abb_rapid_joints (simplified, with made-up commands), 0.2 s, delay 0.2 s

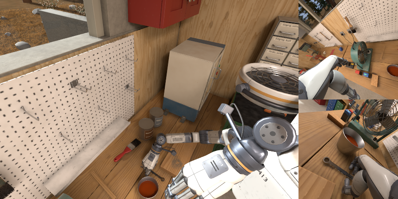R joints -7 39 10 81 74 -63 -65, 370 -350 863, 1 1 -100, 75 66 1, 17, tips 17 24 106, 17 70 108, 6 43 75, -10 40 66, -22 39 60. L joints 141 16 -88 89 104 -96 74, 384 -15 1407, 0 0 -100, -100 0 0, 96, tips 15 12 123, 21 -106 124, 4 -106 125, -13 -107 122, -28 -104 102. Torso joints 715. Camera 546 123 1809, -22 -76 -61, -97 23 5
T_ROB_R: MoveAbsJ [-6.8,38.9,10.1,80.6,73.9,-63.1,-65.4], v10, fine, tool0;
T_ROB_R: g_MoveTo 17.1;
T_ROB_R: Set_thumb [16.6,24.5,106.0];
T_ROB_R: Set_index [16.9,69.6,107.8];
T_ROB_R: Set_middle [6.2,43.4,74.5];
T_ROB_R: Set_ring [-9.6,40.2,66.0];
T_ROB_R: Set_little [-21.5,39.1,59.6];
T_ROB_L: MoveAbsJ [141.1,16.5,-88.1,89.3,103.5,-96.0,73.8], v10, fine, tool0;
T_ROB_L: g_MoveTo 96.0;
T_ROB_L: Set_thumb [15.0,12.0,123.1];
T_ROB_L: Set_index [21.1,-105.6,124.2];
T_ROB_L: Set_middle [4.0,-106.2,125.3];
T_ROB_L: Set_ring [-12.6,-106.9,121.5];
T_ROB_L: Set_little [-28.2,-104.4,102.2];
Set_torso [715.3];

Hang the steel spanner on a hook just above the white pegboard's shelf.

T_ROB_R: MoveAbsJ [-6.0,38.1,9.4,78.2,73.9,-62.2,-67.4], v50, fine, tool0;
T_ROB_R: g_MoveTo 17.6;
T_ROB_R: Set_thumb [16.6,24.4,106.0];
T_ROB_R: Set_index [16.7,70.0,107.9];
T_ROB_R: Set_middle [6.2,43.4,74.6];
T_ROB_R: Set_ring [-9.7,40.8,66.1];
T_ROB_R: Set_little [-21.4,39.1,59.7];
T_ROB_L: MoveAbsJ [141.1,16.4,-88.1,89.2,103.5,-95.9,73.8], v10, fine, tool0;
